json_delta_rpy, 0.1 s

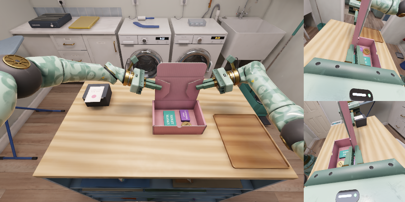R 580 -207 170, 0 94 -34, 100 0 2, 6. L 580 -31 169, 0 -94 -33, -100 0 -2, 6. Base. Head 0 47. Camera 133 0 554, 68 0 -73, 0 -100 0

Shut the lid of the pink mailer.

{"right": {"position": {"x": -3.9, "y": 0.3, "z": -1.0}, "rotation": {"roll": 0.0, "pitch": -3.1, "yaw": 0.1}}, "left": {"position": {"x": -4.3, "y": 0.3, "z": -1.0}, "rotation": {"roll": 0.0, "pitch": -3.6, "yaw": 0.1}}}
